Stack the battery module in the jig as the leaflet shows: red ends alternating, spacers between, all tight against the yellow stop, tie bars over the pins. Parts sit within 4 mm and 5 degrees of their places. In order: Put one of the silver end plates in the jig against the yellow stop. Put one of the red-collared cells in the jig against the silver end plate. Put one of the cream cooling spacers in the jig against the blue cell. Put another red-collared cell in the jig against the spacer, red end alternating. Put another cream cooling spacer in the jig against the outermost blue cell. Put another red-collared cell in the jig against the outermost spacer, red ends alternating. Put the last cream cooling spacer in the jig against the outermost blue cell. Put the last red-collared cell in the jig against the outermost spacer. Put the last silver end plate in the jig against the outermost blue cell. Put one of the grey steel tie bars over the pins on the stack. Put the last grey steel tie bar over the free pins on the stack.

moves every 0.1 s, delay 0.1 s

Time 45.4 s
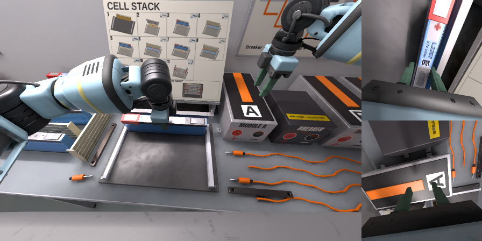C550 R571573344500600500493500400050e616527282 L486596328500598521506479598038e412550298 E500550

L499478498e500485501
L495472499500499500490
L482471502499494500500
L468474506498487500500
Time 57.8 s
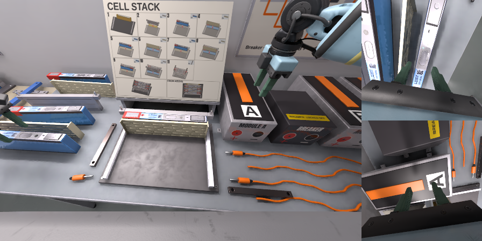C550 R571573345500600500493500400050e616527282 L359593313500600500493500400052e356544236 E500550

hold
L499509500500499500500
L498518500
L498521499
L499517500
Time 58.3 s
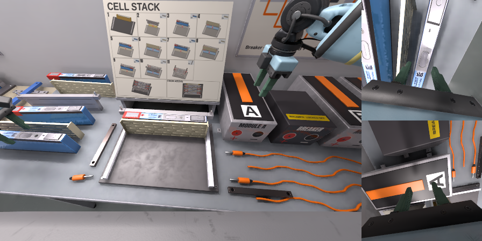C550 R571573345500600500493500400050e616527282 L359597313500600500494500400052e356544236 E500550

L500510500
hold
hold
L500500500500500500460
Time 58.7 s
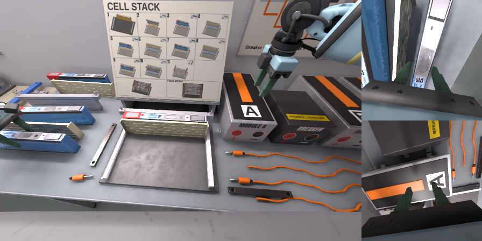C550 R571573345500600500493500400050e616527282 L359602313500600500494500400052e356545236 E500550

L500500500500500500460
L500500500500500500460
L500500499500500500468
hold
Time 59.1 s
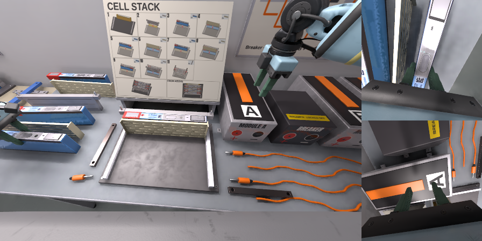C550 R571573345500600500493500400050e616527282 L359602313500600500494500400032e356545236 E500550

hold
L500487499
L502473500
L508454501
L519444502
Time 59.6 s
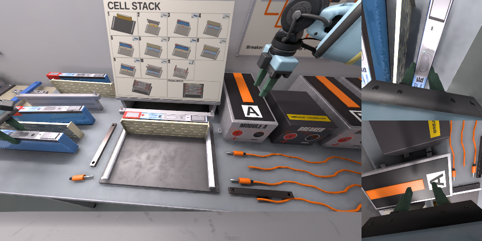C550 R571573344500600500493500400050e616527282 L360597312500600499494499400032e357544235 E500550

L532447501
L542449501501500500500e502490512
L548458501e503489514
L551467500501502500500
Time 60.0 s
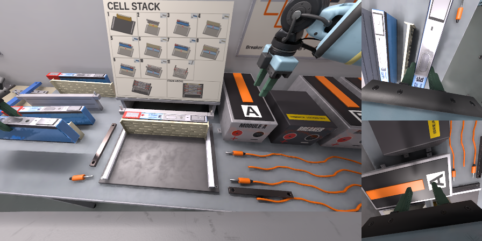C550 R571573344500600500493500400050e616527282 L371580313500600499495499400032e357542239 E500550

L550477499500510500500
L547480500499518500500
L542483500499525500500
L537485499499529500500
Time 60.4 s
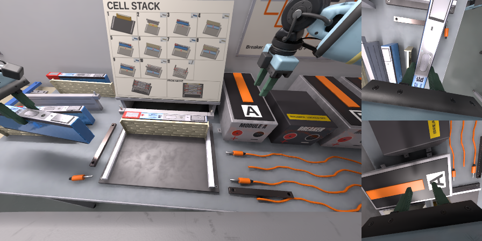C550 R571573344500600500493500400050e616527282 L393571313499600498477498403032e360539246 E500550

L533487499499530500500
L531488499499530500500e509494519
L530488499498531501500e508493517
L529488499498530502500e510494519
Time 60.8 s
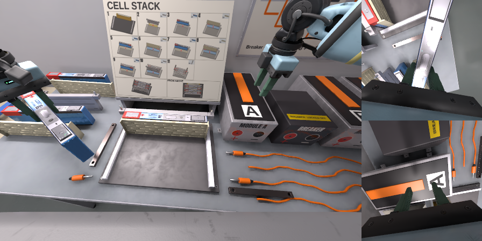C550 R571573344500600500493500400050e616527282 L407569312498600497435496424032e363537254 E500550

L528488499499529502500e512492520
L527489500499529501500e511487517
L526490500499530502500e510486514
L526489499500530502500e512483515
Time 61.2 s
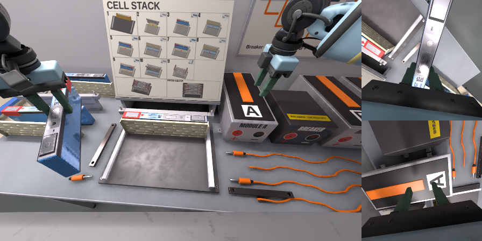C550 R571573344500600500493500400050e616527282 L417567312494600497410493456032e368534262 E500550

L526488499500530502500e512486514
Re500500500 L526489499500530502500e513489514
L526490500500529502500e514485513
L526489501501529502500e514482512
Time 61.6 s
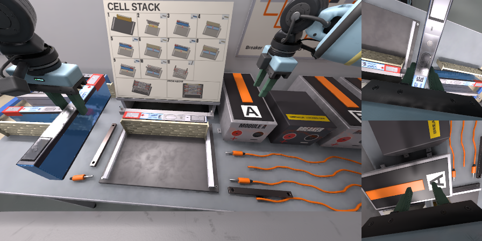C550 R571573345500600500493500400050e616527282 L430565313490600501401490508032e373530269 E500550

L526489500501530503500e516486514
L526488500501530502500e515489513
L527490499501530502500
L528488500502530502500
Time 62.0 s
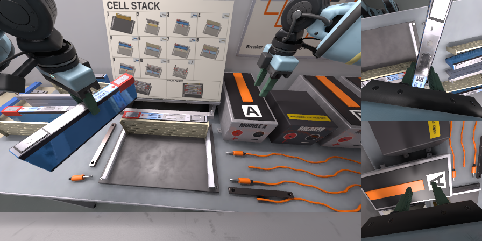C550 R571573344500600500493500400050e616527282 L440563313489599506415488551032e379524274 E500550

L528488500502530502500
L528489500502530501500
L530490500502530501500
L531491500503530501500e517494512
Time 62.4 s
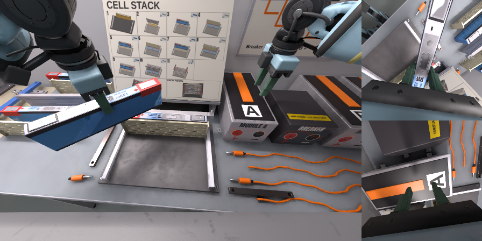C550 R571572344500600500493500400050e616527282 L453560313492599513448484584032e385523280 E500550

L533492500503530500500e519494512
L535494499502529500500e520496513
L539501499502526500500e523499515
L541508499502522500500e526501516
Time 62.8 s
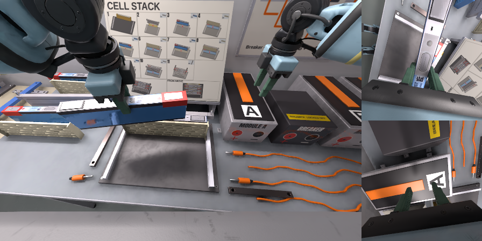C550 R571573344500600500493500400050e616527282 L467561314498598518491482598032e393523286 E500550

L538521498502512500500e526508517
L533531498e525516516
L522540498500500500500e516520512
L512543498e507521507
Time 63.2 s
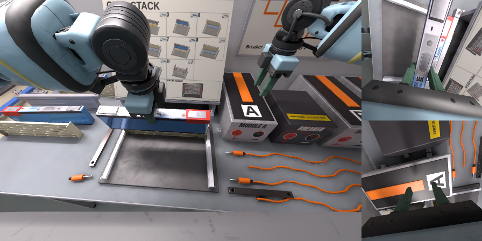C550 R571573344500600500493500400050e616527282 L483574314501598520506480598032e404527293 E500550

L504537498e502520504
L501525498501499500500e500514502
L499510499e497506500
Le497498499
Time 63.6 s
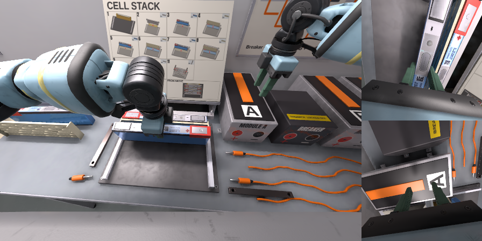C550 R571573344500600500493500400050e616527282 L485590313501598519506481598032e407537296 E500550

hold
hold
hold
hold
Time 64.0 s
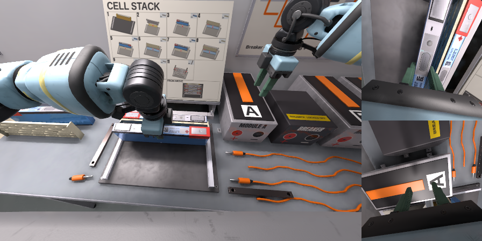C550 R571573344500600500493500400050e616527282 L484591314501598519506481598032e407537296 E500550

hold
L501493498
hold
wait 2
L499493502
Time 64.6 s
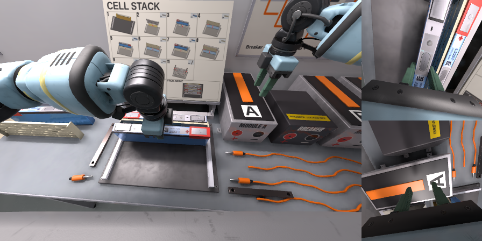C550 R571573344500600500493500400050e616527282 L485591313501598519506481598032e407537296 E500550

L499494504502500500500
L500500504
L500506502
L500506502
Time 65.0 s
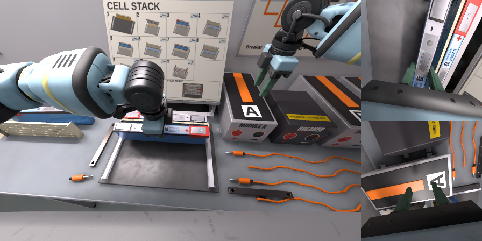C550 R571573344500600500493500400050e616527282 L484592315501598521506479598032e407538296 E500550

L501502503
L501498505
L501496506
L500496506
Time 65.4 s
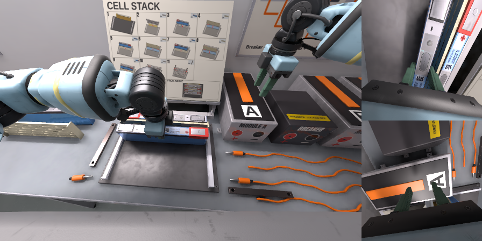C550 R571573344500600500493500400050e616527282 L484596317501598520506480598032e407540296 E500550

L501497504501501500500
L500496502
L500496501
hold
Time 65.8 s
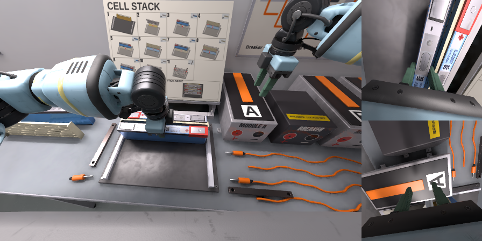C550 R571573344500600500493500400050e616527282 L485597319501598519507481598032e408541297 E500550

hold
R510500500 L500500499502501499514
R522499500 L501498497502501499506
R535500499 L500493496e498492499
R540500499 L500485498500499501500
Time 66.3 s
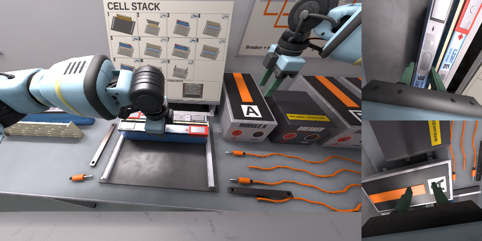C550 R577573345500600500493500400050e618528281 L485596319502598521507479598038e407541296 E500550

R536500499 L497476499499498501500
R526499500 L492470499499497500490
R513499500 L476473502498496500500
R504499500 L459481505498495500500
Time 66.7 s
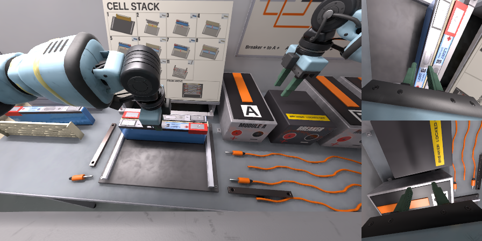C550 R590573345499600500493500400050e623529276 L482585318501598520504480598028e406535296 E500550

L448490507498495500500
L445497508497495500500e460499475
L445502507497494500500
L445504508497494500500
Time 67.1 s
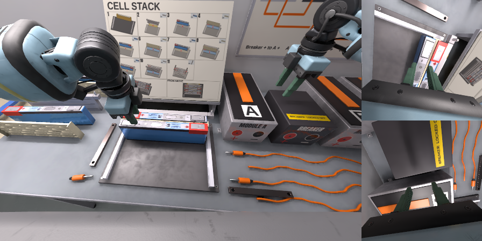C550 R591573344500600500493500400050e624529275 L463581321500599517497483599028e390534287 E500550

L445506507497494501500
L445506507497493501500
L445505508497493500500
L445504508497493500500e478502473
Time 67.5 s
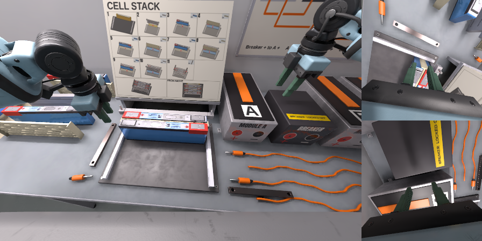C550 R591573344500600500493500400050e624529275 L436583324499599512487488598028e376537275 E500550

L445505507497493500500
L445505508497494500500
L445507507497494500500
L446504508498494500500
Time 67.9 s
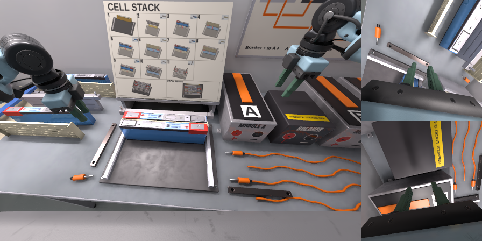C550 R591574345500600500493500400050e624529276 L412586328499600507477493597028e368539264 E500550

L445505508498494500500
L446505508498494499500
L445505508498494499500e495500491
L447505507498494500500e497498494
